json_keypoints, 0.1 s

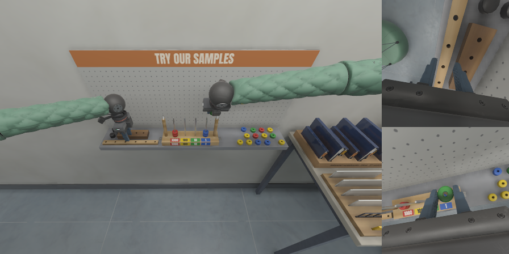R 736 -112 200, 57 -1 -82, -1 -100 0, 31. L 705 328 60, 0 -1 -100, 100 0 0, 34. Base. Head 0 44. Camera 145 1 670, 72 -1 -70, -1 -100 0
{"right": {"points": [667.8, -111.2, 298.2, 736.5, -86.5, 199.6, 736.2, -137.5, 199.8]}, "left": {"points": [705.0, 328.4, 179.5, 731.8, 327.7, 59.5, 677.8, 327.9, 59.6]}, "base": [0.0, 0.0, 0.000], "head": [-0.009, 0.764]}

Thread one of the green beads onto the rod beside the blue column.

{"right": {"points": [668.0, -58.7, 287.4, 736.7, -37.3, 188.9, 736.5, -81.4, 189.0]}, "left": {"points": [705.7, 329.3, 179.1, 732.5, 328.4, 59.1, 678.5, 328.7, 59.2]}, "base": [0.0, -0.1, -0.001], "head": [-0.007, 0.763]}
